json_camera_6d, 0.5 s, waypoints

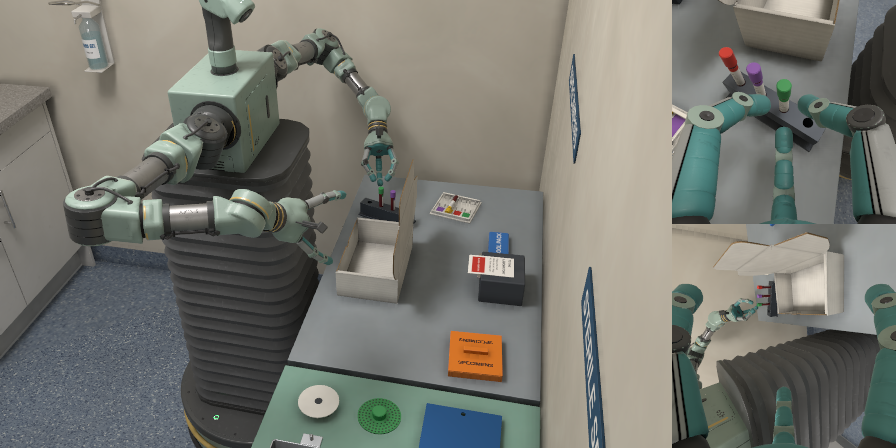R -38 1 1473, 54 9 83, -58 76 30, 142, tips 0 -82 147, 71 41 147, -71 41 147. L 133 -136 2051, 3 94 -33, -88 -14 -46, 30, tips 0 23 147, 20 -11 146, -20 -11 146. Base. Camera 1191, -4 -81 -58
{"right": {"position": [-0.038, 0.001, 1.473], "rotation": [0.607, 0.646, -0.463, -0.579, 0.759, 0.299], "gripper": 0.142, "thumb": [0.000, -0.082, 0.147], "index": [0.071, 0.041, 0.147], "middle": [-0.071, 0.041, 0.147]}, "left": {"position": [0.133, -0.136, 2.051], "rotation": [0.475, -0.305, -0.825, -0.880, -0.135, -0.456], "gripper": 0.030, "thumb": [0.000, 0.023, 0.147], "index": [0.020, -0.011, 0.146], "middle": [-0.020, -0.011, 0.146]}, "base": [0.000, 0.000, 0.000]}

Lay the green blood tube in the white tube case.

{"right": {"position": [-0.037, 0.001, 1.473], "rotation": [0.607, 0.646, -0.462, -0.579, 0.758, 0.300], "gripper": 0.142, "thumb": [0.000, -0.082, 0.147], "index": [0.071, 0.041, 0.147], "middle": [-0.071, 0.041, 0.147]}, "left": {"position": [0.135, -0.086, 2.047], "rotation": [0.476, -0.304, -0.825, -0.879, -0.135, -0.457], "gripper": 0.029, "thumb": [0.000, 0.023, 0.147], "index": [0.020, -0.011, 0.146], "middle": [-0.019, -0.011, 0.146]}, "base": [0.000, 0.000, 0.000]}
